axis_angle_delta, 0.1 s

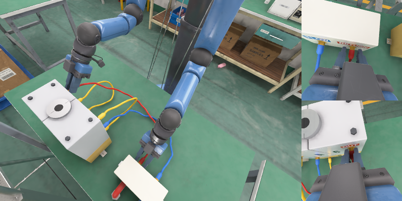R 689 7 200, 64 11 -76, 16 -99 0, 15. L 628 388 55, 63 10 -77, 16 -99 0, 34. Base. Camera 706 451 663, -41 -36 -84, -74 66 8

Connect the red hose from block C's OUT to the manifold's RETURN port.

right position: -0.2 0.0 0.0; rotation: -0.38 0.91 0.17 0.4; gripper: 4.5
left position: 0.1 0.0 0.1; rotation: 0.01 -1.00 -0.08 0.1
base: 0.0 0.0 0.0
